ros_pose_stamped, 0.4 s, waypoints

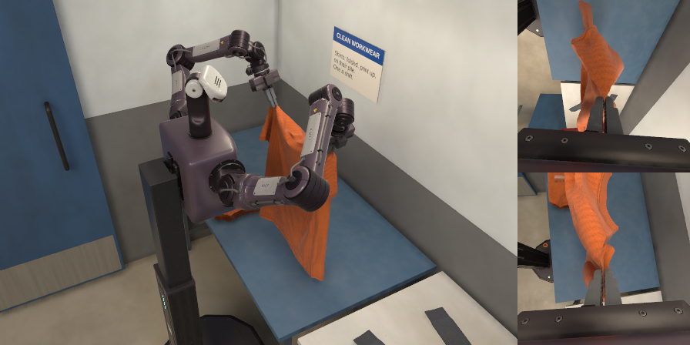R 416 -212 1434, 17 42 -89, 98 -8 15, 3. L 419 159 1433, 17 -42 -89, 99 6 16, 3. Base. Camera -373 -1196 2237, 38 72 -58, 88 -48 -1
right_pose: {position: {x: 0.4160, y: -0.2121, z: 1.4340}, orientation: {x: -0.704, y: -0.671, z: -0.213, w: 0.093}}
right_gripper: {position: 0.0032}
left_pose: {position: {x: 0.4190, y: 0.1594, z: 1.4328}, orientation: {x: 0.678, y: 0.697, z: -0.095, w: 0.213}}
left_gripper: {position: 0.0025}
base: {forward: 0.0000, left: 0.0000, turn_left: 0.000}

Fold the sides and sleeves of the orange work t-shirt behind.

right_pose: {position: {x: 0.4186, y: -0.2122, z: 1.4338}, orientation: {x: -0.704, y: -0.671, z: -0.213, w: 0.093}}
right_gripper: {position: 0.0007}
left_pose: {position: {x: 0.4216, y: 0.1595, z: 1.4326}, orientation: {x: 0.678, y: 0.697, z: -0.095, w: 0.213}}
left_gripper: {position: 0.0038}
base: {forward: -0.0215, left: 0.0000, turn_left: 0.000}
